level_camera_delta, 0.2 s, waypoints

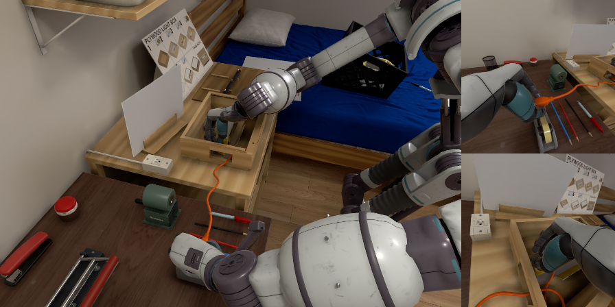R -28 707 854, -17 98 -12, -55 0 83, 12, tips 21 42 153, 34 73 155, 9 74 155. L -44 671 407, 9 84 53, 96 6 -26, 10, tips 22 -35 153, 24 -75 155, 9 -56 78. Base. Camera 764, 3 66 75, 100 -4 0

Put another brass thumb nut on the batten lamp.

R501483502501498500503t501497500i500503500m500503500 L501500501500500500490t502477493i503522492m500500501 B500500499
